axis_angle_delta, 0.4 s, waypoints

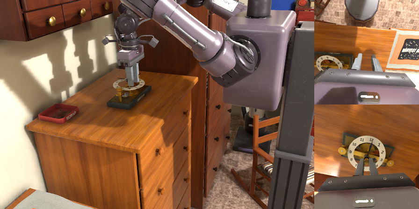R 587 -38 120, 0 0 -100, 43 -90 0, 15. L 447 145 172, 0 0 -100, -8 100 0, 28. Base. Camera -125 1020 574, 43 -79 -43, -89 -46 -4

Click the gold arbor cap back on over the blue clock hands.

right position: 0.0 0.0 -0.5; rotation: 0.17 0.60 -0.78 0.7; gripper: 0.0
left position: 0.0 0.0 0.0; rotation: 0.16 -0.98 0.06 0.3
base: 0.0 0.0 0.0
